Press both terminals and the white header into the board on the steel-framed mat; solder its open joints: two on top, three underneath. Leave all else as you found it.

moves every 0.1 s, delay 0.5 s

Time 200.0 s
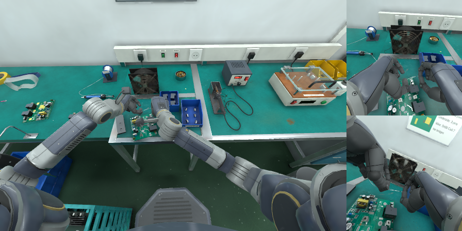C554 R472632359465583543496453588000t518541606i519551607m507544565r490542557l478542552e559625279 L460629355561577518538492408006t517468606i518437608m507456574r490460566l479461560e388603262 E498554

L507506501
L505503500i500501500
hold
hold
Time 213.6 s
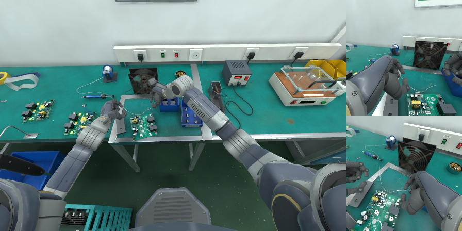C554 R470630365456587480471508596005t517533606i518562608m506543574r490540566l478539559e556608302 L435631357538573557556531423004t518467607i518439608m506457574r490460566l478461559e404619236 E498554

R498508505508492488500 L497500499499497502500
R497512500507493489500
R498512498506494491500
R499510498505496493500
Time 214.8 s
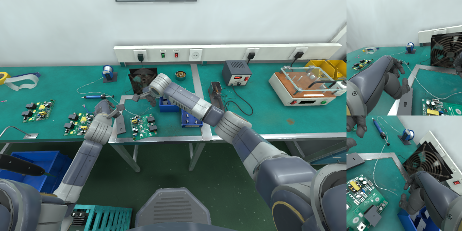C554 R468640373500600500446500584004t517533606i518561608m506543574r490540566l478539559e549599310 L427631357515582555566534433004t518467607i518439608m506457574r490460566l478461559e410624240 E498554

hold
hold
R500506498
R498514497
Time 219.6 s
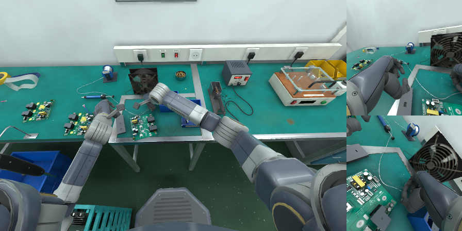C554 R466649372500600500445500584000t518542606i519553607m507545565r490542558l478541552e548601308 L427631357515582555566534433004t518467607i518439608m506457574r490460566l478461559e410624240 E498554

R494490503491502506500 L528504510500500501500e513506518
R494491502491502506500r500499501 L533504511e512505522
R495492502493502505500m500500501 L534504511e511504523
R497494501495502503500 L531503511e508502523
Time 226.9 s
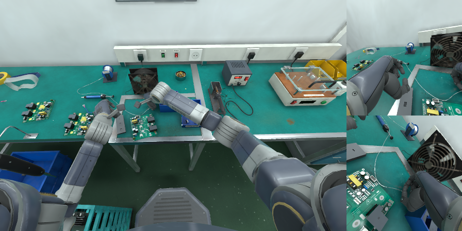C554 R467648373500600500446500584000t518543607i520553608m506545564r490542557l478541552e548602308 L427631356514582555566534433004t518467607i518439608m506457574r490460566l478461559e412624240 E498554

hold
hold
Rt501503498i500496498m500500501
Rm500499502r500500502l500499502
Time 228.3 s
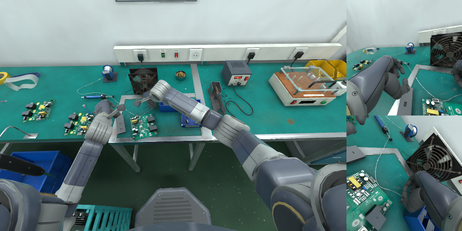C554 R467647373500600500446500584000t517542607i520553608m506544568r490541561l479540555e548601308 L427631356514582555566534433004t518467607i518439608m506457574r490460566l478461559e412624240 E498554

Ri499503500r500500502l500500501
Rl500499501
Rr500499501
R501501499r500499501l500499501
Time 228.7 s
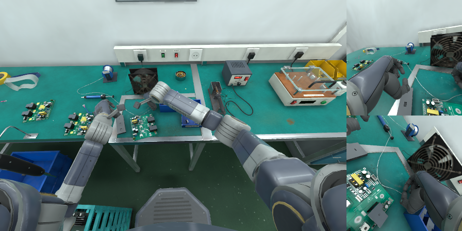C554 R468647372503600502445500583001t517535606i519559608m506543573r490541563l479540557e549601308 L427631357514582555565534433004t518467607i518439608m506457574r490460566l478461559e412624240 E498554

R501504499
R501507498t500501500
R500508498
R500508498
R501508497
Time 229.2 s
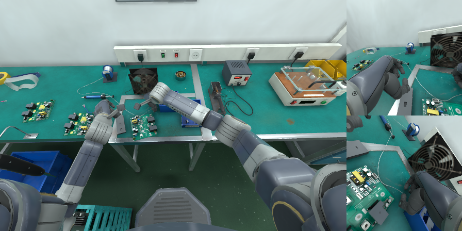C554 R469648372504600502444500583005t517532606i518562608m506544574r490541565l478540559e549601308 L427631357514582555566534433004t518467607i518439608m506457574r490460566l478461559e412624240 E498554

R501508496
Rt500499500i500501501
Rt500502499i500498500m500500499r500500499
R501507496499500499500t501503499i501497500m500500497r500500497l501500497
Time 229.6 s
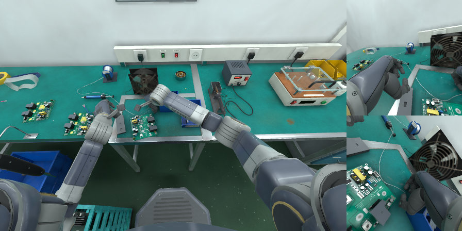C554 R469651371504600502444500583005t517533606i518562608m506544574r490540566l478539559e549603307 L427631357514582555566534433004t518467607i518439608m506457574r490460566l478461559e412624240 E498554

hold
Ri500497500m500500497r500500497
Rm500500497r500500497l501501498
Rm500500497l500500498
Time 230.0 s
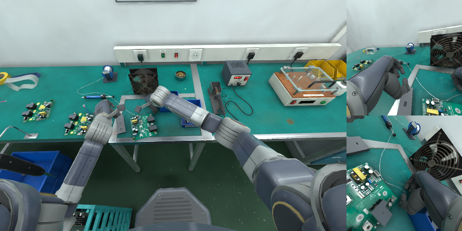C554 R468652372503600503445499583004t517533605i518562606m506544574r490540566l478539559e549603307 L427631357514582555565534433004t518467607i518439608m506457574r490460566l478461559e412624240 E498554

Rm500500497r500500497l500500498
Rm500500497l500500498
Rm500500497r499501498l500501498
Rm500501498
Rl500501499
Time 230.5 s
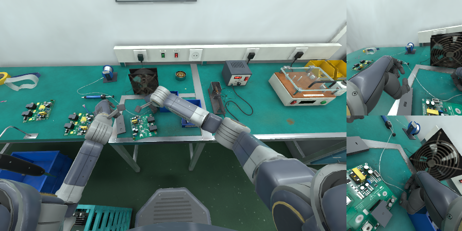C554 R468652372503600504445499583001t518536605i518561606m506544569r491540561l479540555e549603307 L427631357514582555566534433004t518467607i518439608m506457574r490460566l478461559e412624240 E498554

Rr500501499l500501499
R501508495
R501510494r500501499
R501511493
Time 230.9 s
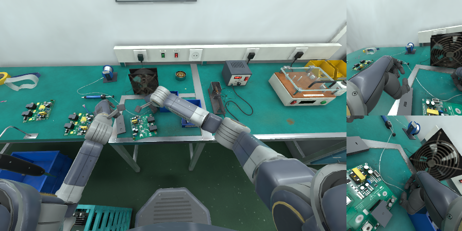C554 R468652372503600504445499584001t518536605i518561606m506545565r490541558l478541552e549603307 L427631357514582555565534433004t518467607i518439608m506457574r490460566l478461559e412624240 E498554

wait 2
R501509495r500501500
R501506495
R501503496
R501502497
R501502497
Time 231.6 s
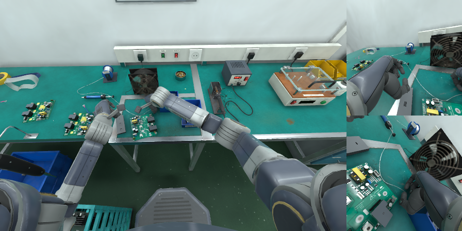C554 R468652372503600504445498584001t518537604i518561605m506545565r490542557l478541552e549604307 L427631357514582555565534433004t518467607i518439608m506457574r490460566l478461559e412624240 E498554

R501502497i500497500
Rt500501500
hold
hold
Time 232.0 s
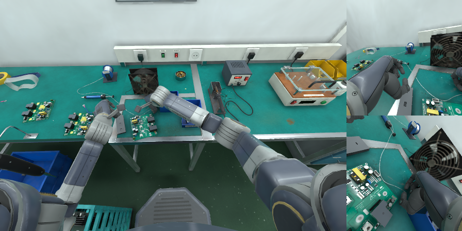C554 R469652372504600503445499583001t518536604i518561606m506545565r490543557l478541552e549603307 L427631357514582555566534433004t518467607i518439608m506457574r490460566l478461559e412624240 E498554

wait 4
R501501498
R501499499
R501496499t500501500i500498500
R501493500
R501492500
R501494499t499502502i500497502m500499509r500498509l501498508
hold
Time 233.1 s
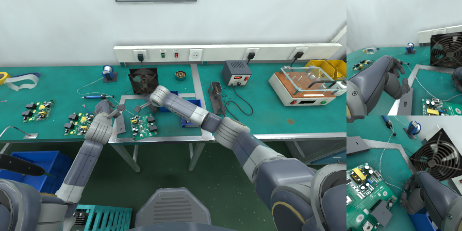C554 R468652371504600503445500583000t518537605i519559606m506545565r490543557l478541552e548603307 L427631357514582555566534433004t518467607i518439608m506457574r490460566l478461559e412624240 E498554

Rt499502501i500497501
Rt500495500i500504500
R501500499502500501500
R501500499504500502500
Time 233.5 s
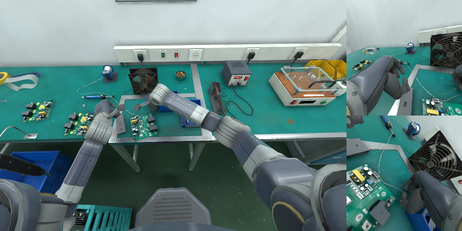C554 R469649371504600502445500583000t518538605i519557607m507544567r490542559l479540554e549602308 L427631357514582555566534433004t518467607i518439608m506457574r490460566l478461559e412624240 E498554

R501500499505500503500
R501500499506500504500
R501500499505500504500
R501501498504500503500
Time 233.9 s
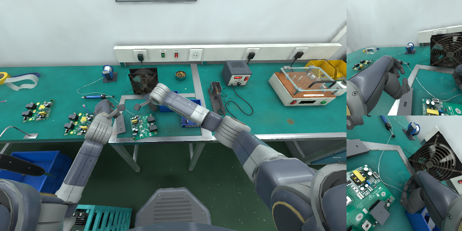C554 R469649372504600503445500583000t517537606i519557608m507544574r490541566l479539560e549602308 L427631356514582555566534433004t518467607i518439608m506457574r490460566l478461559e412624240 E498554

hold
hold
R501501499
R501504499
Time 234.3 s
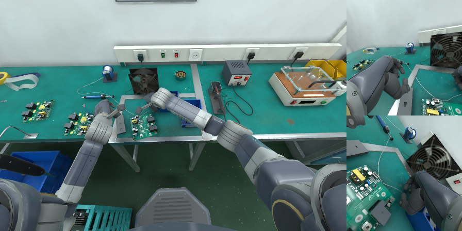C554 R468649372499599511445490583002t517534606i519559608m506544574r490541566l479539560e552606304 L427631357514582555565534433004t518467607i518439608m506457574r490460566l478461559e412624240 E498554

R501506499
R501505498
R501503498
hold
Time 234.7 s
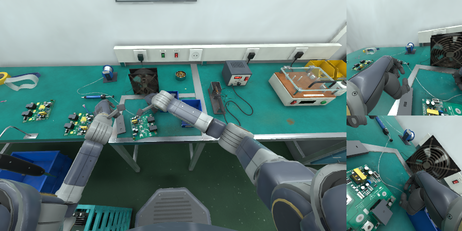C554 R468650372497599513445488583002t517534606i519559608m506544574r490541566l479539560e553607304 L427631357514582555565534433004t518467607i518439608m506457574r490460566l478461559e412624240 E498554

Rt500502501i500497500
Rt500504501i500495500
Ri500495500
Ri500495500
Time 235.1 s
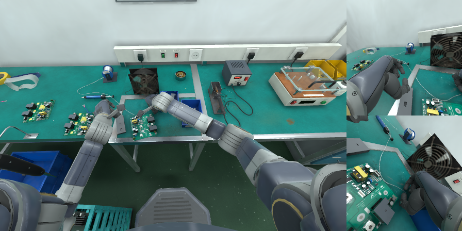C554 R469651372497599513445487583001t517535605i519559608m506544574r490541566l479539560e552608303 L427631357514582555565534433004t518467607i518439608m506457574r490460566l478461559e412624240 E498554

Ri501495500
R501503499t500501501
Rt500503500i500495499
R501503498t500503501i500495499
Rt501504501
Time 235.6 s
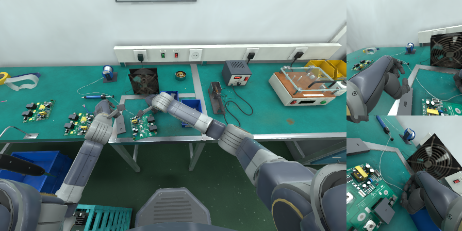C554 R469651372497599513445487583000t517538605i519556608m507544574r490541566l479539560e552608303 L427631357514582555565534433004t518467607i518439608m506457574r490460566l478461559e412624240 E498554

Ri501496499
Rt501505500
hold
Rt500505499
hold
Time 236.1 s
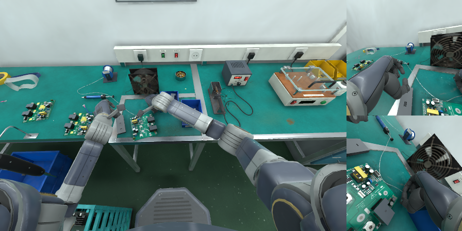C554 R468651372497599513445487583000t517540607i519551608m507544574r490541566l479539560e552608303 L427631357514582555565534433004t518467607i518439608m506457574r490460566l478461559e412624240 E498554

Rt500505499
hold
hold
Ri500499499
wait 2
Rt501502498i500497498r500500499l500500499
Rt502504497i501495497m500500497r500500497l500500497
hold
Rm500500497r500500497l501500497
Rt501505498i500496498m500500497r500500497l501500498
Rm500500497r500500497l500500498
Rm500500497r500500497l500500498
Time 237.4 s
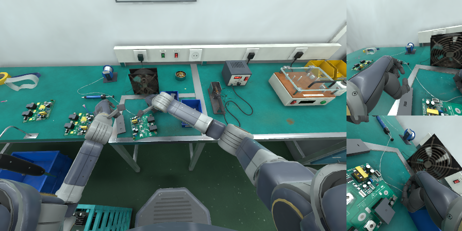C554 R468651372497599513445487583000t517542607i519551608m506544574r490541566l479539559e552608303 L427631357514582555565534433004t518467607i519439608m506457574r490460566l478461559e412624240 E498554

Rm500500497r500500497l500501498
Rm500500497r500501498l500501498
Rr500501498
Rm500501498l500501499
Rr499501499
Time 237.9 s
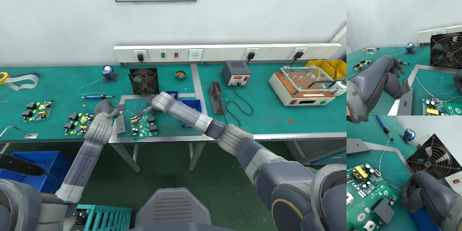C554 R468651372497599513445487583000t517541606i519551607m507544568r490540561l479539555e552608303 L427631357514582555565534433004t518467607i518439608m506457574r490460566l478461559e412624240 E498554

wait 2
R501499500
R501496500
R501492500
R500490499
R499490500499500501500
R498490500497500502500
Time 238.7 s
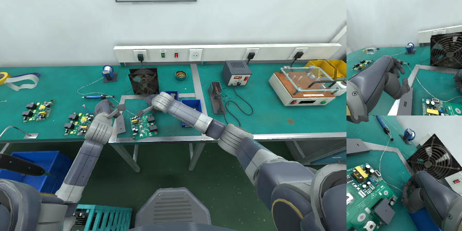C554 R468651372497599513445488583000t517541606i519551608m507545564r490542558l478541552e552608303 L427631357514582555565534433004t518467607i518439608m506457574r490460566l478461559e412624240 E498554

R497491501494501503500
R495492502492501504500 L502500500
R494492503491502505500t501503499i500498499m500500501 L511501502501500500500
R494492502491502505500m500499502r500500501l500500501 L520503505502500500500
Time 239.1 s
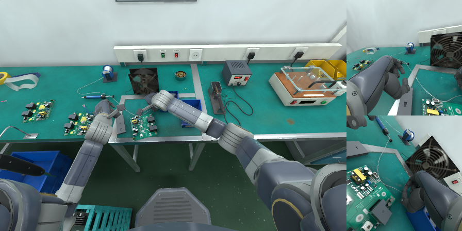C554 R468648372497599512445488583000t517541607i519551608m507545564r490542558l478541552e552607304 L427631357514582555566534433004t518467607i518439608m506457574r490460566l478461559e412624240 E498554

R494492502491502505500i501498499m500499503r500500502l501499502 L528505508503500501500
R494492503491502505500t501502498 L533505510503500501500
R494492503491501505500 L534505510503500500500e518507513
R495493502492501505500i500498498m500500501r500500501 L531505509503501500500
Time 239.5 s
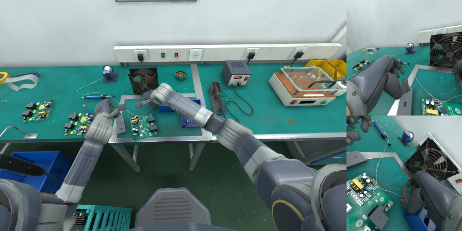C554 R466644372491600501447494585000t517541607i519551608m507545564r490542558l478541552e550604307 L429631357514582556566534433004t518467607i518439608m506457574r490460566l478461559e413625240 E498554

R496493501494502504500 L525504507
R497495500495501503500i500499499 L518503504502500500500
R498497500 L510501502
Rt501502499
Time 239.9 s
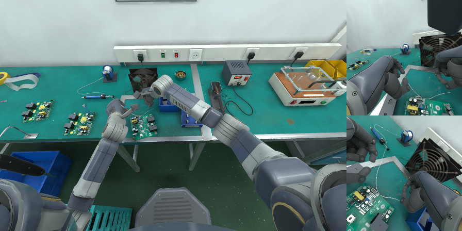C554 R462641373484598488449502586000t517541606i520552608m507544567r490542560l479540554e546600309 L442633361514580559565537434004t518467607i518439608m506457574r490460566l478461559e422629245 E498554

hold
hold
hold
R505492499 L491494496
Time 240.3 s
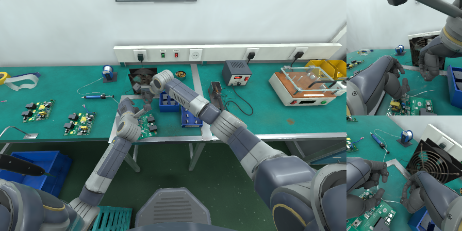C554 R461639374479596481450507587000t517541606i520552608m507544568r490542560l479540554e544598310 L450635364514578561565539435004t518467607i518439608m506457574r490460566l478461559e425629248 E498554

R508484499t501498500i500502500m500500502r500499501l500500502e508495504 L481489493
R513478498501501499500t500492501i499509500m500500504r500498503l501499502 L473485493497499500500e485495499
R517475495503501498500t500488501i499513500m500500506r500499505l501498503 L469483495493498500500e473490511
R522472494505501497500i498510501l500499503 L470483499488498500500e465484528
R525471492505501496500t500495500r500500502 L474484503483497500500e463479541
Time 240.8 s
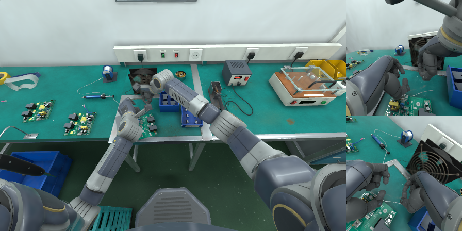C554 R460639374479596481450506587000t517541606i520552608m507544568r490542560l479540554e544598310 L450635364514578561565539435004t518467607i518439608m506457574r490460566l478461559e425629248 E498554

R523474492505501496500i499501500r500500501 L477483505482496500500e466473547
R520479493504501496500t500501500l500500501 L477483506482496500500
R515484495503501497500 L476483505482496500500
R510488496502500498500 L476484505482495500500
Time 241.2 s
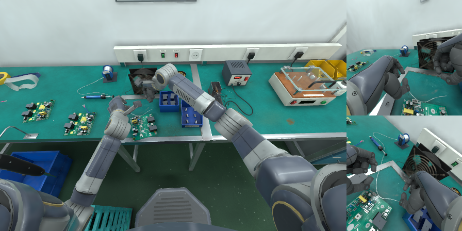C554 R467629373481597485452504587006t517532607i519562608m507544573r490540564l479539557e552597311 L437629362513582555566534433004t518467607i518439608m506457574r490460566l478461559e415626251 E498554

R505494497i500499500 L477486507484492499500
R502498499 L479488509487488498500
L483492509492485498500
L487496509497483499500
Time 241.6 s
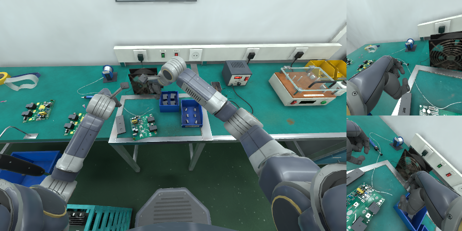C554 R476619370486599492453501589010t517529607i518565608m507544574r490540566l478539559e558596311 L426622364511594532570516430004t518467607i518439608m506457574r490460566l478461559e403614270 E498554

L489498509499482499500e504488517
L489497509500481498500
L490498509500481498500
L490498509499482499500
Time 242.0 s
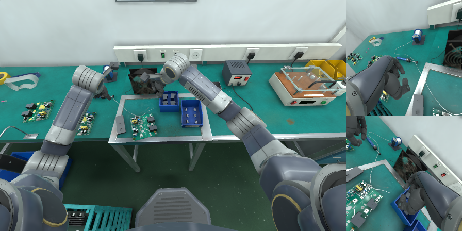C554 R478617369488599493453500588009t517530607i518564608m507544574r490540566l478539559e559596311 L417617366510599512580499439004t518467607i518439608m506457574r490460566l478461559e401603284 E498554

L490498509499482499500
L490498509500482498500
R501499499 L490498509500482498500
L490498508500482499500
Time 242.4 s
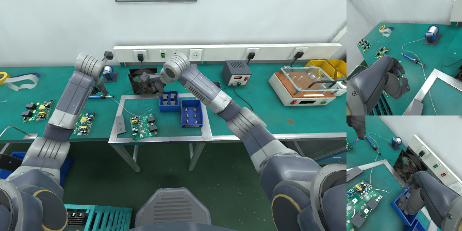C554 R478617369488599493453501588009t517530607i518564608m507544574r490540566l478539559e559596311 L411616371510599513593495464004t518467607i518439608m506457574r490460566l478461559e404599291 E498554

L492497507500484499500
L494498506500487499500
L495498504500490499500
L496498503500493499500
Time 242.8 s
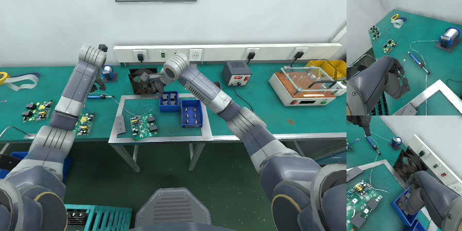C554 R478617369488599493453501588009t517530607i518564608m507544574r490540566l478539559e559596311 L407616375509599514599493487004t518467607i518439608m506457574r490460566l478461559e407595296 E498554

hold
hold
hold
Lt500501501i499499502m500500501
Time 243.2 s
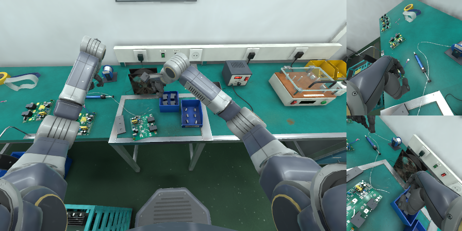C554 R478617369488599493453501588009t517530607i518564608m507544574r490540566l478539559e559596311 L403615379508599515599490513004t518467607i518439608m506457574r490460566l478461559e411589303 E498554

Lt500508509i499490511m499499512
Lt500524517i499474517m499488532
Lt500536515i503463513m498460546
Lt500533507i506469504m501441536
Lt497522500m501456517
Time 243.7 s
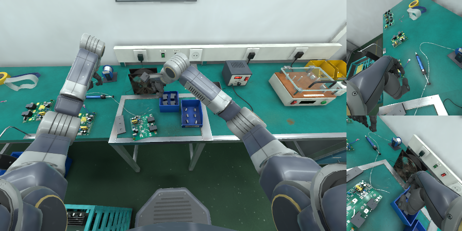C554 R478617369488599493453501588009t517530607i518564608m507544574r490540566l478539559e559596311 L402615380508598516598489517004t518467607i518439608m506457574r490460566l478461559e412588303 E498554

Li504494498m502473502
hold
hold
Li500499500
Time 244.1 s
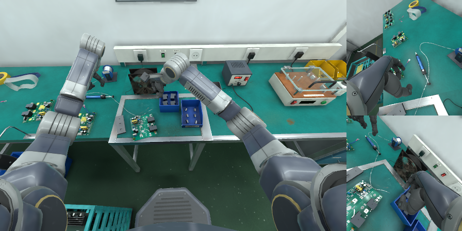C554 R478617369488599493453501588009t517530607i518564608m507544574r490540566l478539559e559596311 L402615380508598516598489517063t518497624i519405626m505433618r490460566l478461559e412589303 E498554

R501499498
R501499497 B502500500
R502500496 B503501500
R502500495 B504501500
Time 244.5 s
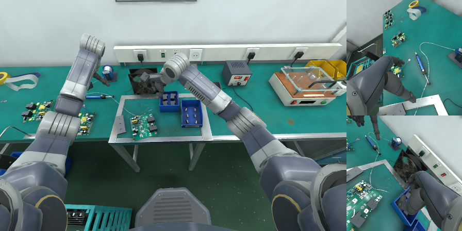C554 R478617369488599493453501588009t517530607i518564608m507544574r490540566l478539559e559596311 L402615380508598516598489517096t515512623i524395624m507394625r490460566l478461559e412589303 E498554

R501500494 B505501500
R501499493 B507501500
R503499492 B507501500
R503499491 B508501500
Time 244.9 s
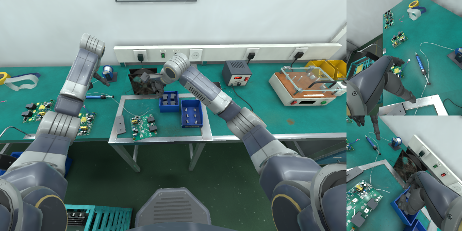C554 R478617369488599493453500588009t517530607i518564608m507544574r490540566l478539559e559596311 L402615380508598516598489517096t515512623i524394624m507394625r490460566l478461559e412589304 E498554

R502499490 B509502500
R502499489 B510502500
R503500489 B511502500
R503500488 B512502500
